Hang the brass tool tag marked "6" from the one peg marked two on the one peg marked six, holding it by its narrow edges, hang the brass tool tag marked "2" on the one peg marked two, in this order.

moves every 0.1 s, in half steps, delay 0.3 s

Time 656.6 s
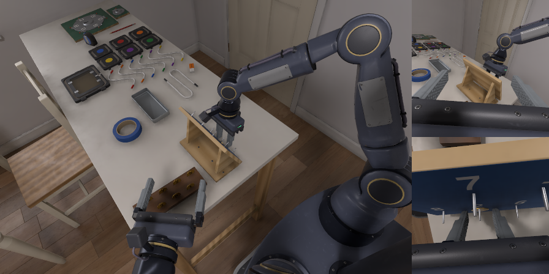C553 R498670372487599489438500579041e574576365 L471618309513509599599493487110e516559229

hold
hold
hold
hold
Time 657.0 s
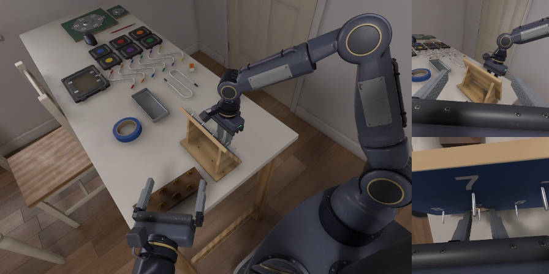C553 R498670372487598489439501579029e574576365 L471618310513509599599493487110e516559229

R501500499
R504498501
R509496505
R514492508
R516490509
R516490509
R517490511
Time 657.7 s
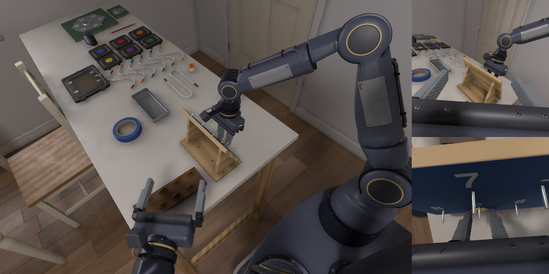C553 R498670372487598488438501579029e575576366 L471618309513509599599493487110e516559229

R520488513
R521486519
R518486528
R497488541
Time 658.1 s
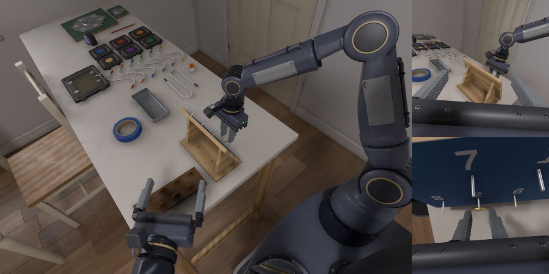C553 R502668375486598489438501579029e578575366 L471618309513509599599493487110e517559229

R474494552
R460502550
R459506536
R468506514
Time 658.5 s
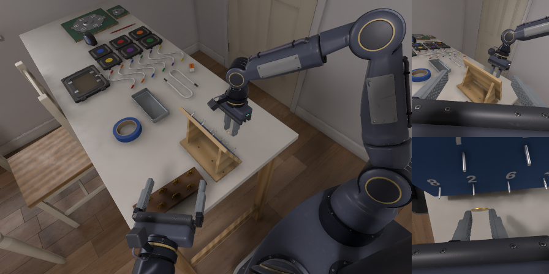C553 R504665381486598489438501579029e580575367 L471617309513509599599493487110e516559229

R479506499
R490502493
hold
hold
